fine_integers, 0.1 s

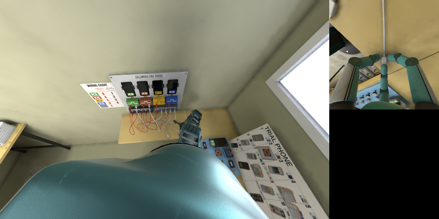R 466 -1 20, -1 -5 -100, 78 -63 3, 22, tips 0 -19 153, 17 10 152, -17 10 152. Base. Head 22 57. Camera 94 26 909, 50 20 -84, 37 -93 0
46562,-104,1981,27931,13363,-448,2198,0,-1930,15266,1653,955,15239,-1687,974,15231,0,0,0,3835,10005

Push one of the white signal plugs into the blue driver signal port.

46578,-257,1734,27934,13355,-445,2177,0,-1919,15263,1575,952,15170,-1677,1011,15227,-1,0,0,3816,10005
